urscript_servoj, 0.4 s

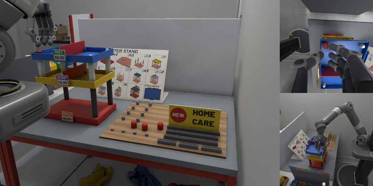R joints 34 39 83 103 -68 89 34, 518 219 363, 3 0 -100, 100 -2 3, 14, tips 0 -20 176, 30 17 178, 0 17 178, -30 18 178. Torso joints 821. Base. Camera -369 -525 491, 90 30 -33, 31 -95 -1
servoj([0.5853, 0.6781, 1.4517, 1.7897, -1.1844, 1.5587, 0.5977])
rq_move(232)
set_thumb([0.000, -0.020, 0.176])
set_index([0.030, 0.017, 0.178])
set_middle([0.000, 0.017, 0.178])
set_ring([-0.030, 0.018, 0.178])
set_torso([0.821])
set_base([0.000, 0.000, 0.0000])

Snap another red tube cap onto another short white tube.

servoj([0.9076, 0.6496, 1.5986, 1.8640, -1.1629, 1.5870, 0.4169])
rq_move(196)
set_thumb([0.000, -0.031, 0.176])
set_index([0.030, 0.028, 0.178])
set_middle([0.000, 0.027, 0.178])
set_ring([-0.030, 0.028, 0.178])
set_torso([0.822])
set_base([0.000, 0.000, -0.0001])
